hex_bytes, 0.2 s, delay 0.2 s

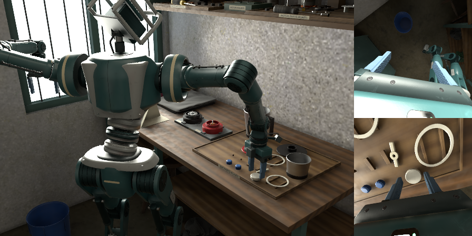R 294 733 1219, 0 100 0, 46 0 -89, 56. L -644 494 1608, 0 100 -1, 100 0 -7, 110. Base. Camera 779, -1 38 93, 100 3 0

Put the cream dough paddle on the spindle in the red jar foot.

8B27D67DD7FD7FF4DE61A800800800800800800000800800800
